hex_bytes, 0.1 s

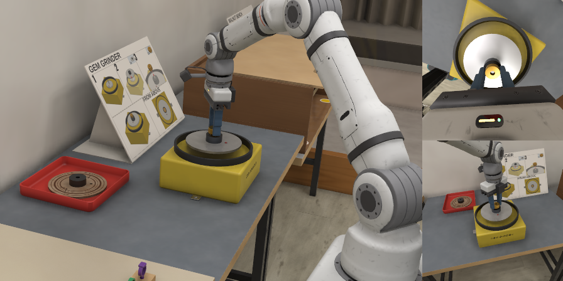R 52 624 1619, 0 100 0, -22 0 98, 33. Camera 1597, 3 38 93, 100 -7 0

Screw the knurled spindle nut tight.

7FB8028008008009A4FDF
